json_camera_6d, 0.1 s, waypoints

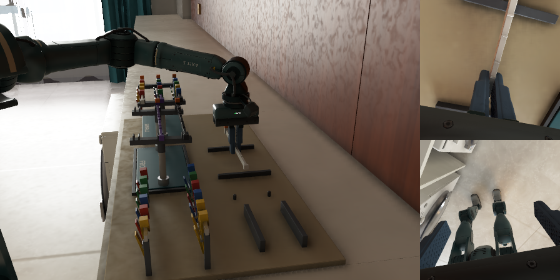R -359 91 387, 2 93 37, -58 31 -75, 110. L 67 22 1086, 2 93 38, -99 7 -14, 5. Base. Camera 481, -2 -93 -37
{"right": {"position": [-0.359, 0.091, 0.387], "rotation": [0.815, 0.204, -0.542, -0.579, 0.313, -0.753], "gripper": 0.110}, "left": {"position": [0.067, 0.022, 1.086], "rotation": [0.155, 0.369, -0.916, -0.988, 0.074, -0.137], "gripper": 0.005}, "base": [0.000, 0.000, 0.000]}

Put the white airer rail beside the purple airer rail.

{"right": {"position": [-0.359, 0.091, 0.387], "rotation": [0.816, 0.204, -0.542, -0.579, 0.313, -0.753], "gripper": 0.110}, "left": {"position": [0.009, -0.034, 1.037], "rotation": [0.155, 0.364, -0.918, -0.988, 0.077, -0.137], "gripper": 0.000}, "base": [0.000, 0.000, 0.000]}
